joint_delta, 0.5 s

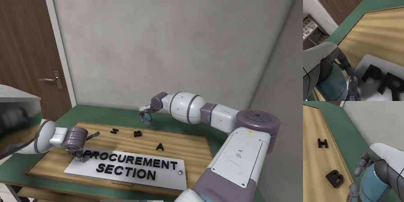R joints 116 51 -103 96 84 -44 14, 800 -199 120, 0 1 -100, 82 57 0, 9, tips 24 37 134, 26 79 136, 9 54 93. L joints 104 45 -102 127 50 -106 135, 580 175 30, 0 0 -100, -61 -79 0, 6, tips 24 -40 133, 27 -77 135, 9 -56 79. Torso joints 498. Base. Camera 28 -204 689, 89 -4 -46, -2 -100 5

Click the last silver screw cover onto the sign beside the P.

R500500500499501500499500t500499500i500500500m500500500 L493499497496491505501494t500496498i501504498m500500500 B500500500
